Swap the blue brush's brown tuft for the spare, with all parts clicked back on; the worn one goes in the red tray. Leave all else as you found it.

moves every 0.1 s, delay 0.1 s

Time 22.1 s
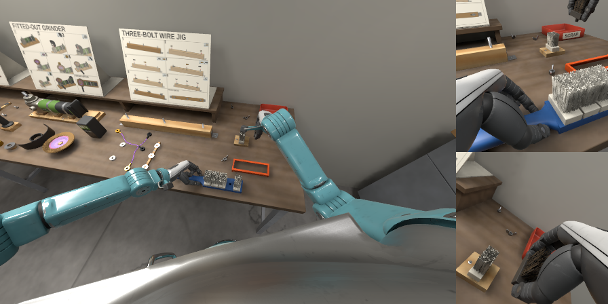C555 R533614363489597520520482596043t516518624i521576625m504576625e575603278 L471642319561579490483501401012t517473624i516437625m507455562e390576254 E487554

R530502547507501503500
R530505547507501503500
R529509547506501503500
R529514546506501503500
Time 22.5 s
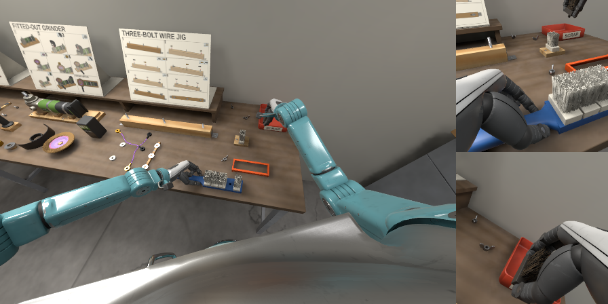C555 R546615382485595529523475594043t515518624i521576625m504576625e580599284 L471642319561579490483501401012t517473624i516437625m507455562e390576254 E487554

R527516544505500502500
R522517536504500501500
R516515527
R509510515
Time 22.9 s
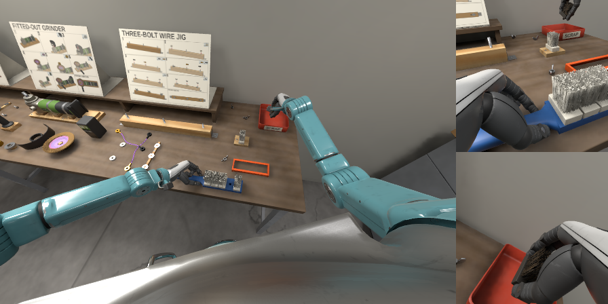C555 R556620400482592535524470592043t515518624i521576625m504576625e580594291 L471642319561579490483501401012t517473624i516437625m507455562e390576253 E487554

hold
hold
hold
hold
hold
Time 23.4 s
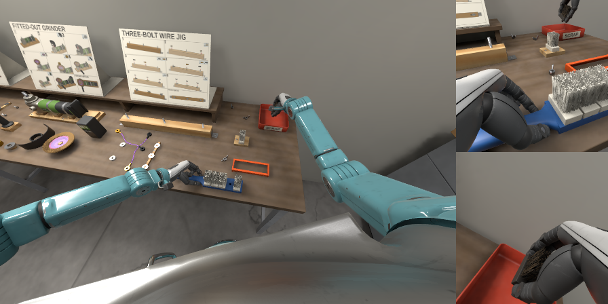C555 R559622404482592536524469592043t515518624i521576625m504576625e580592294 L471642319561579490483501401012t517473624i516437625m507455562e390576254 E487554

R499502502
hold
hold
hold
R499508497500500501500
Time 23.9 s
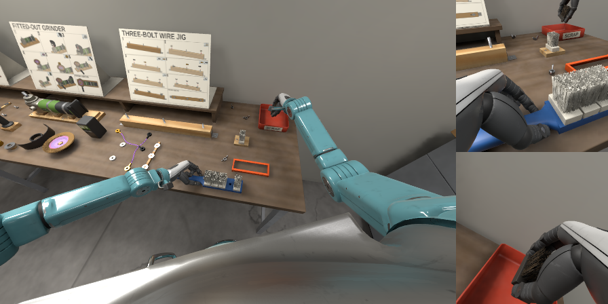C555 R559623404482592536524469592043t515518624i521576625m504576625e579592294 L471642319561579490483501401012t517473624i516437625m507455562e390576254 E487554

R497516494
R497524494
R498529497
R499527499
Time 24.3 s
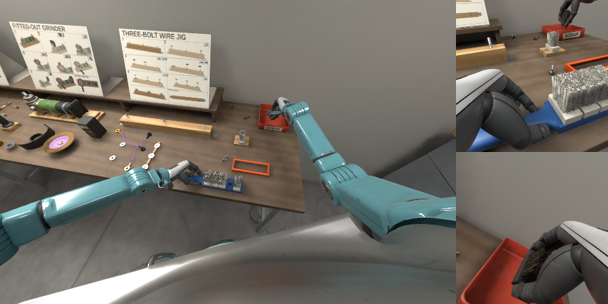C554 R558628402481591536524469592043t515518624i521576625m504576625e579594292 L471642319561579490483501401012t517473624i516437625m507455562e390576254 E487554

R499521500t502533490i499477494m501487497
R499514501t500512498i500492499m500496499
R500509501t500499500i500501500m500501500
R500504501t500499500
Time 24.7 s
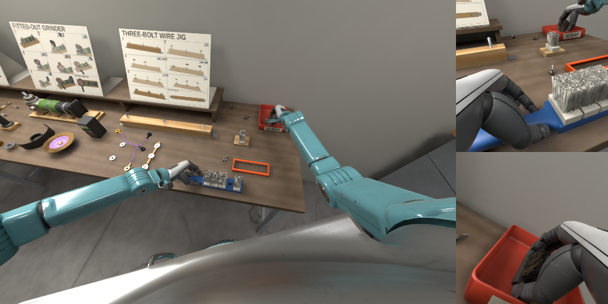C555 R557637401481591536524469592044t515517624i521576625m505577626e576595291 L471642319561579490483501401012t517473624i516437625m507455562e390576254 E487554

Rt500499500i500502500m500502500
Rt500499500i500502500m500502500
Rt500494500i500506500m500505500
Rt500488500i500511500m500510500
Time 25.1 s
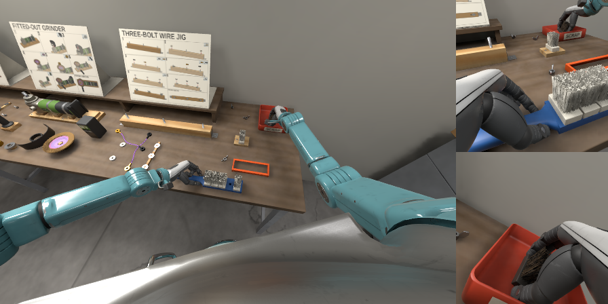C555 R557638402481591536524469592049t515515624i521579625m504579626e576595291 L471642319561579490483501401012t517473624i516437625m507455562e390576254 E487554

Rt500487499i500509500m500508500
R500495500t500489499i500503500m500504500
R500486500t500491499i500498500m500499500
R500470500t500498500e510497500
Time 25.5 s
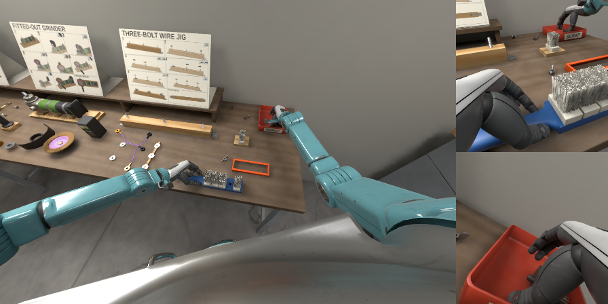C555 R557637401481591536524469592068t515505624i521588625m504588626e576595291 L471642319561579490483501401012t517473624i516437625m507455562e390576254 E487554

R497458499t500503501e512495502
R488460492498500499500t500505501
R477471485495500498500
R466485477492499496500t500503500
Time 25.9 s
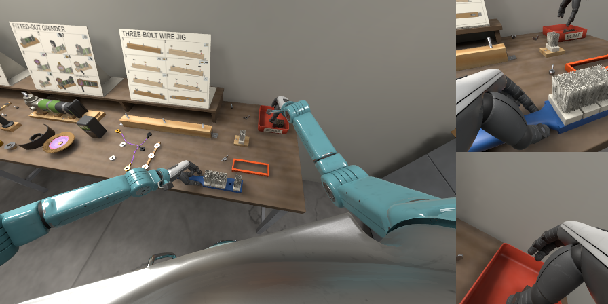C555 R555622400482592535524469592067t515505624i521586625m504586626e580594291 L471642319561579490483501401012t517473624i516437625m507455562e390576254 E487554

R458496472489498494500
R454503469486498493500
R453504469485498492500
R454504469486498493500
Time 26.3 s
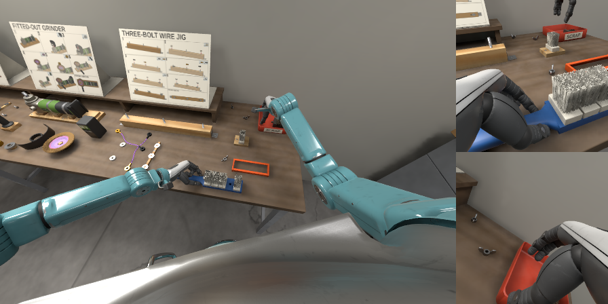C554 R540619388489597522521481596064t515507624i521586625m504586626e573596291 L471642319561579490483501401012t517473624i516437625m507455562e390576254 E487554

R454504469487498493500e475497508
R459503473489498494500e483494510
R468503479492499496500e489493509
R481503487495500498500e495495506
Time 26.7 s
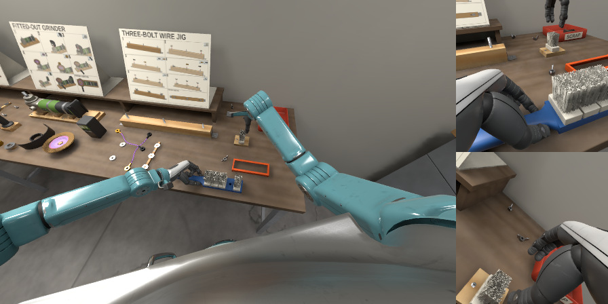C554 R522620374498600504517496598063t515508624i521586625m504586626e563595294 L471642319561579490483501401012t517473624i516437625m507455562e390576254 E487554

hold
R499501500
hold
hold
